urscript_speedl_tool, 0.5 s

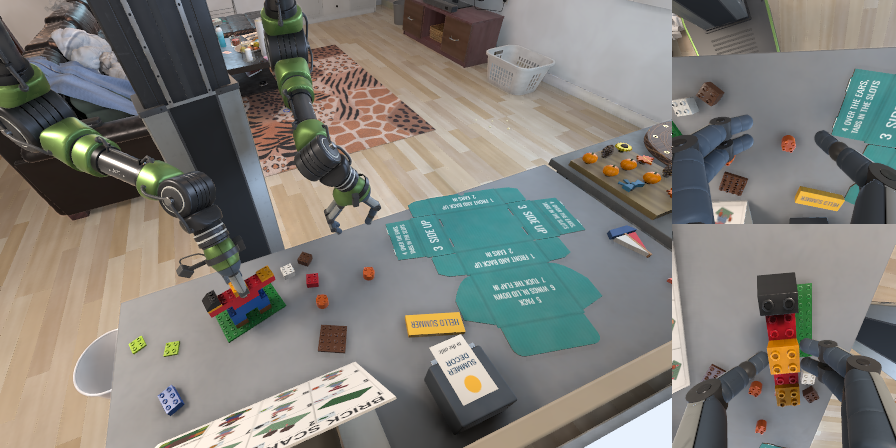R -257 595 388, -2 100 2, -59 -3 80, 33, tips 0 -25 144, 12 25 146, -12 25 146. L 5 613 573, 0 100 0, 97 0 23, 64, tips 0 42 140, 12 -40 141, -12 -40 141. Base. Camera 735, -5 73 68, 100 6 0

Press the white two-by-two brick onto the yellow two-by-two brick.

speedl(in_tool([-0.118, 0.046, -0.059, 0.03, 0.00, 0.10]), a=5) # right
rq_move(128) # right
set_thumb([0.000, -0.025, 0.002]) # right
set_index([0.000, 0.020, 0.000]) # right
set_middle([0.000, 0.020, 0.000]) # right
speedl(in_tool([0.000, 0.000, 0.000, 0.00, 0.00, 0.00]), a=5) # left
rq_move(125) # left
set_thumb([0.000, 0.000, 0.000]) # left
set_index([0.000, 0.000, 0.000]) # left
set_middle([0.000, 0.000, 0.000]) # left
set_base([0.000, 0.000, 0.000])
